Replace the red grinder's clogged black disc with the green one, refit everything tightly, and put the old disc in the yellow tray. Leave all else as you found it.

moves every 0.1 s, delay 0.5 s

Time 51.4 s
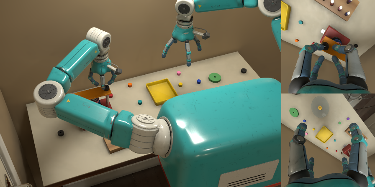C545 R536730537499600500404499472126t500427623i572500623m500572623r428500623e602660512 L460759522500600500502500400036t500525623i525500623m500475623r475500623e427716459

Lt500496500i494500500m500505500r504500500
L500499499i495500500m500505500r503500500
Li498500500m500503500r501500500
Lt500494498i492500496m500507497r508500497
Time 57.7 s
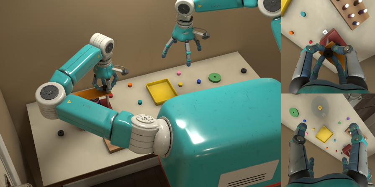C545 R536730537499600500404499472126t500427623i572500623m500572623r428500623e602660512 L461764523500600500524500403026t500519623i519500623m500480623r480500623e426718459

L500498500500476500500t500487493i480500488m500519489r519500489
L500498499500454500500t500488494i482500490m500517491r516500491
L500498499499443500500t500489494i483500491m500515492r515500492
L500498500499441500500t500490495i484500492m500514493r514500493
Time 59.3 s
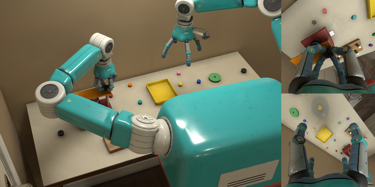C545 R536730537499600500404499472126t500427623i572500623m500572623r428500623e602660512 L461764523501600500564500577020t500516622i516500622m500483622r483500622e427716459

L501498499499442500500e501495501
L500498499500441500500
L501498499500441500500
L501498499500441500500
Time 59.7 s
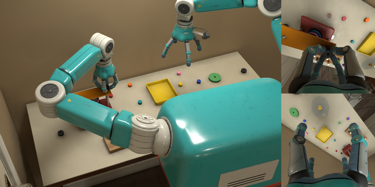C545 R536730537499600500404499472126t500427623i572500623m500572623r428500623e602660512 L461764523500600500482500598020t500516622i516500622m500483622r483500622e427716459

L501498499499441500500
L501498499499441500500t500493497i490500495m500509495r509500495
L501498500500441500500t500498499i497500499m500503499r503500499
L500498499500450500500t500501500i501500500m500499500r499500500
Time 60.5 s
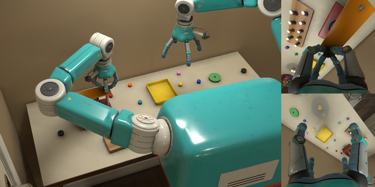C545 R536730537499600500404499472126t500427623i572500623m500572623r428500623e602660512 L461764523500600500406500465021t500517622i517500622m500483622r483500622e427714459

L500498499501559500500i502500500
L500499499500558500500t500502500i502500500m500498500r498500500
L500499499500559500500m500498501r498500501
L500499499501559500500t500502501i502500501m500498501r498500501
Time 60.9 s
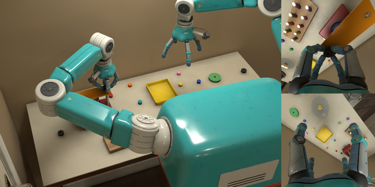C545 R536730537499600500404499472126t500427623i572500623m500572623r428500623e602660512 L461764523500600500401500490026t500520622i520500623m500480622r480500622e427714459

L500498499501559500500
L500498499501559500500r499500500
L501499499500559500500
L501499499500558500500
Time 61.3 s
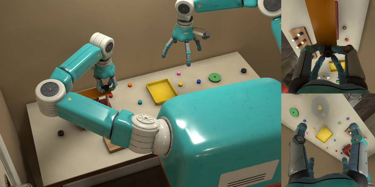C545 R536730537499600500404499472126t500427623i572500623m500572623r428500623e602660512 L461764523500600500428500570030t500522622i522500623m500479622r479500622e427715459

L500498499501559500500e500499499
L500498499501559500500
L500498499501558500500
L500499500500559500500
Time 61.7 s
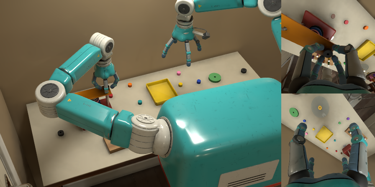C545 R536730537499600500404499472126t500427623i572500623m500572623r428500623e602660512 L461764523500600500508500600032t500523623i523500624m500477623r477500623e427716460

L500499500500559500500
L500499499500558500500
L500499498501558500500
L501499499501559500500
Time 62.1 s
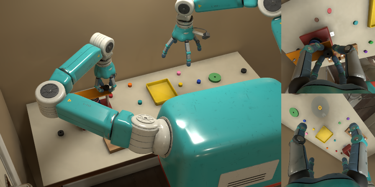C545 R536730537499600500404499472126t500427623i572500623m500572623r428500623e602660512 L461763523500600500581500558032t500523623i523500624m500477623r477500623e427716459

L501498500500559500500
L500498500500558500500t500495500i495500500m500504500r504500500e500497501
L500499499500559500500i494500500m500505500r505500500
L500498499501555500500t500495500i494500500m500505500
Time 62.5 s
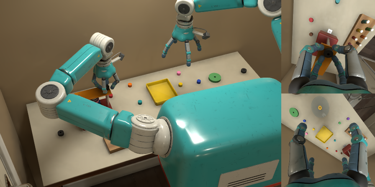C545 R536730537499600500404499472126t500427623i572500623m500572623r428500623e602660512 L461764523500600500597500475032t500523623i523500624m500477623r477500623e427718459

L500499499500535500500t500496500m500504500r505500500
L500499499500512500500t500495498i493500497m500506498r506500498
Lt500490495i485500492m500513493r513500493
Lt500488493i482500490m500516491r516500491
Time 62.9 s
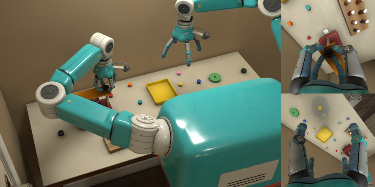C545 R536730537499600500404499472126t500427623i572500623m500572623r428500623e602660512 L461764523500600500543500410026t500519623i520500624m500480623r479500623e427717460

L500498499500496500500t500492496i488500494m500511494r510500495
L500498499500476500500t500491495i486500493m500512494r512500494
L500498499500454500500t500490495m500513493
L500498499500444500500i485500492m500514493r513500493
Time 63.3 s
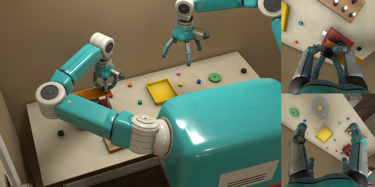C545 R536730537499600500404499472126t500427623i572500623m500572623r428500623e602660512 L461764523500600500513500401020t500517623i517500623m500483623r483500623e427718460

L500498499500442500500
L500498499499441500500
L500497499499441500500
L500498499500441500500
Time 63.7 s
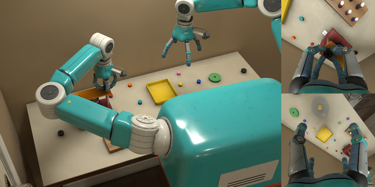C545 R536730537499600500404499472126t500427623i572500623m500572623r428500623e602660512 L461764523500600500547500412019t500516623i516500623m500484622r483500622e426718459

L500498499500441501500
L501497499499441500500
L501498499500442500500
L500498499500442500500e500496498
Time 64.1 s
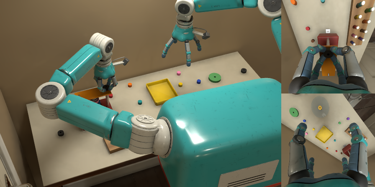C545 R536730537499600500404499472126t500427623i572500623m500572623r428500623e602660512 L461764523500600500598500479019t500516623i516500622m500484622r483500622e427718460

L501497499500441500500
L501498499499441500500
L501498499500441500500
L501497499500441500500
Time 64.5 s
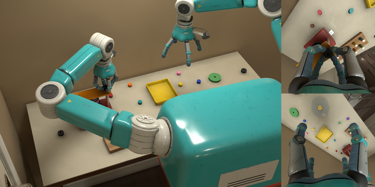C545 R536730537499600500404499472126t500427623i572500623m500572623r428500623e602660512 L461764523500600500579500561019t500516623i516500622m500484622r483500622e427717459

L501497499499442500500
L501498500499442500500
L501498500500442500500e500495499
L501498499500441500500t500489494m500515492r514500493
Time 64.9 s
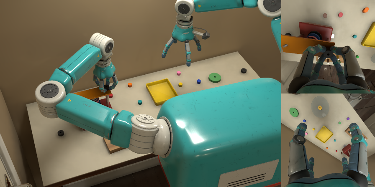C545 R536730537499600500404499472126t500427623i572500623m500572623r428500623e602660512 L461764523500600500503500600019t500516623i516500622m500484622r483500622e427716459

L501498499499441500500t500488494i483500491m500517491r516500492
L500498500499441500500t500490495i486500493m500513493r513500494
L500497500500441500500t500492496i489500495m500510495r510500495
L500497499500441501500t500497499i496500499m500504499r503500499
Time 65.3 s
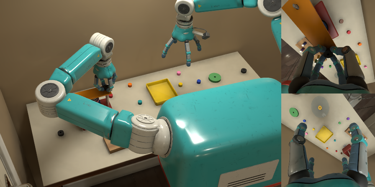C545 R536730537499600500404499472126t500427623i572500623m500572623r428500623e602660512 L461764523500600500426500567019t500516623i516500622m500484622r483500622e427715459

L500498499500449500500t500501500i501500500m500499500r499500500
L501498500500489500500t500502500i502500500m500498500r498500500
L500498499500533500500t500503500i503500500m500497500r497500500
L500499499500554500500t500503500m500497500r497500500
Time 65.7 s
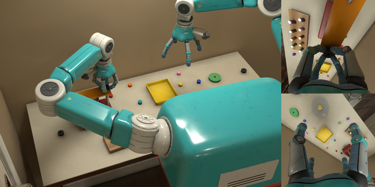C545 R536730537499600500404499472126t500427623i572500623m500572623r428500623e602659512 L461764523500600500401500486019t500516622i516500623m500483622r483500622e427714459

L500499499500559500500
L501499499500559500500t500502500i503500500m500498500e500500500
L500499499501558500500t500502500m500498500r498500500
L500498499501559500500
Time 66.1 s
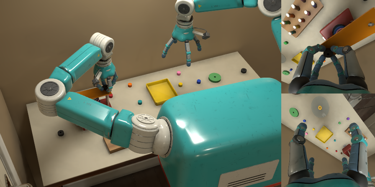C545 R536730537499600500404499472126t500427623i572500623m500572623r428500623e602659512 L461763523500600500405500468025t500519623i519500623m500481623r481500622e427714459

L500498499500559500500i502500500
L501499499500559500500r499500501
L501499499501558500500
L500499499501559500500m500499500
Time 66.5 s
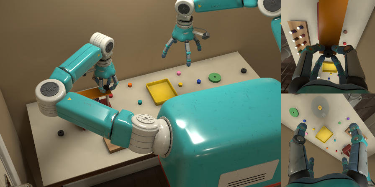C545 R536730537499600500404499472126t500427623i572500623m500572623r428500623e602660512 L461763523500600500415500552030t500522623i521500623m500479623r479500622e427715459

L500498499500559500500
L500498500500559500500e500498499
L500499500501559500500
L500498499501558500500
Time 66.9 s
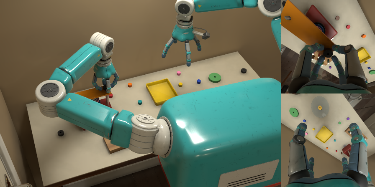C545 R536730537499600500404499472126t500427623i572500623m500572623r428500623e602660512 L461763523500600500485500599032t500523623i523500623m500478623r477500623e427716459

L500499499500558500500
L501499499500559500500
L501499499500559500500
L500498499500559500500
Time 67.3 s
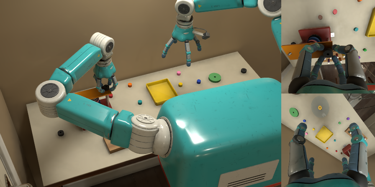C545 R536730537499600500404499472126t500427623i572500623m500572623r428500623e602660512 L461763523500600500567500575032t500523623i523500623m500477623r477500623e427716459

L500498499500558500500
L500499499501558499500
L500499500501559499500t500496500i496500500m500503500r505500500
L500499500500558500500t500495500i495500500m500504500
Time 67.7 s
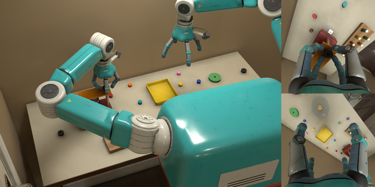C545 R536730537499600500404499472126t500427623i572500623m500572623r428500623e602660512 L461763523500600500600500496033t500523623i523500623m500477623r477500623e427717460

L501499499500554501500i495500500r506500500e501498502
L501498499500534500500t500496500i495500500m500504500
L500498499501513500500m500504500r503500500
Lt500495498i493500497m500507497r509500496
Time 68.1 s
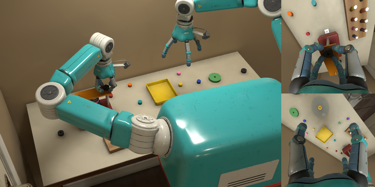C545 R536730537499600500404499472126t500427623i572500623m500572623r428500623e602660512 L461763523501600500561500421032t500522623i523500623m500477623r477500623e426718459

L500499500500500500500t500491495i487500493m500512494r515500492
Lt500491495i486500493m500512494r515500492
Li487500493
L500498499500495500500t500488494i482500490m500515492r519500490
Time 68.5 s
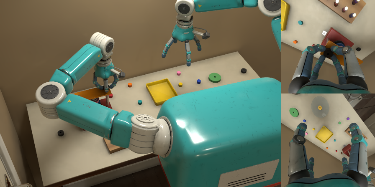C545 R536730537499600500404499472126t500427623i572500623m500572623r428500623e602659512 L461763523500600500514500401023t500518623i518500624m500482623r482500624e427718460

L500498499500475500500t500487493m500516491r519500489
L500497499500454500500r520500489
L500497499500444500500i481500489m500517491
L500498499500442500500t500487493
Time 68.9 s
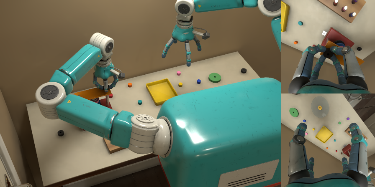C545 R536730537499600500404499472126t500427623i572500623m500572623r428500623e602659512 L461764523500600500514500401019t500516622i516500622m500484622r484500623e427718460

L500497499500442500500i480500489r520500488
L500497499500441500500t500486492i480500488m500518490r521500487
L500498499499441500500
L500497499499442500500
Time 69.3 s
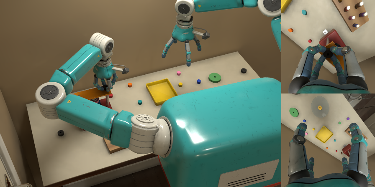C545 R536730537499600500404499472126t500427623i572500623m500572623r428500623e602659512 L461764523500600500565500424019t500516622i516500622m500484622r484500623e426718459

L500497499500441500500
Re500501500 L500497499500441501500e500495499
L500497499500441501500
L500498499500441500500
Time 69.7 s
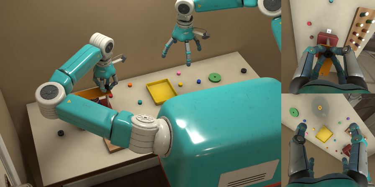C545 R536730537499600500404499472126t500427623i572500623m500572623r428500623e602659512 L461764523500600500600500501019t500516622i516500622m500484622r484500622e426717459

L500497499500441500500
L500497499499441500500
L500498499499441500500
L501497499500442500500
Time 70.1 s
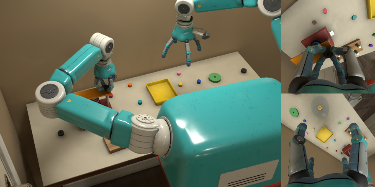C545 R536730537499600500404499472126t500427623i572500623m500572623r428500623e602660512 L461763523500600500564500577019t500516622i516500622m500484622r484500622e427716459

L501497499500442500500
L500498499500441500500e500496499
L501497499500441500500
L501497499500442500500
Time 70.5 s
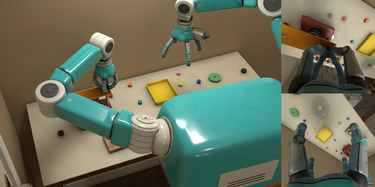C545 R536730537499600500404499472126t500427623i572500623m500572623r428500623e602660512 L461764523500600500481500598019t500516622i516500622m500484622r484500622e427716459

L501498499499442500500
L501497499499441500500t500490495i485500492m500514493r516500492
L501497499500441500500t500496499i495500498m500505498r506500498
L501498499500449500500t500501500i501500500m500499500r499500500
